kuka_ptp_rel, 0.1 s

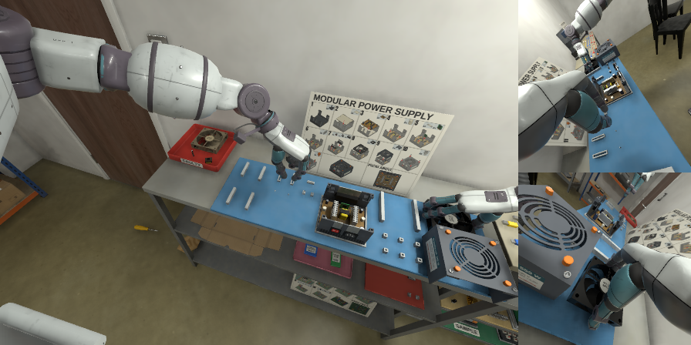R joints 46 61 -38 78 107 -73 -91, 644 -483 886, 14 5 -99, 8 100 6, 119, tips 21 -13 152, 30 128 154, 6 126 155. L joints 110 43 -115 107 117 -36 -45, 594 41 1007, 0 -4 -100, 0 100 -4, 2, tips 22 -42 153, 24 -75 155, 9 -54 93. Torso joints 541. Base. Head 14 48. Camera 140 20 1517, 64 16 -75, 25 -97 0

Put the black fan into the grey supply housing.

R: PTP_REL {A1 0.26, A2 0.57, A3 0.33, A4 0.92, A5 0.14, A6 -0.41, A7 0.86}
R: GRIP(104.9)
L: PTP_REL {A1 0.03, A2 0.07, A3 -0.02, A4 0.09, A5 -0.04, A6 0.03, A7 0.03}
L: GRIP(2.3)
